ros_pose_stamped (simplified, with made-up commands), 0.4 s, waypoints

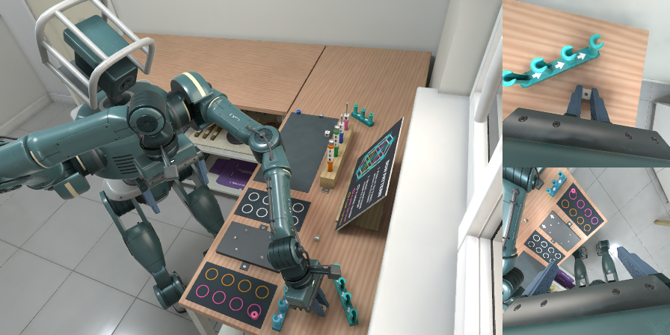R 416 -17 1100, 0 0 -100, 0 -100 0, 110. L 685 139 778, 36 18 -91, 45 -89 0, 16. Base. Camera 955 -133 1638, -63 35 -69, 59 80 -13
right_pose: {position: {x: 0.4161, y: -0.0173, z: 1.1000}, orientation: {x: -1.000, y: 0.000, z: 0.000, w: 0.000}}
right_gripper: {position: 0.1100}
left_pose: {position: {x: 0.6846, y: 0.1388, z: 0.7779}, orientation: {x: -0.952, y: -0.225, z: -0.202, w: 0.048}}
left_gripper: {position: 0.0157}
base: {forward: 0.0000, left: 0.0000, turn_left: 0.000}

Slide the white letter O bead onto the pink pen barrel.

left_pose: {position: {x: 0.5891, y: 0.2244, z: 0.8725}, orientation: {x: -0.946, y: -0.233, z: -0.222, w: 0.039}}
left_gripper: {position: 0.0000}
base: {forward: -0.0001, left: 0.0000, turn_left: 0.000}
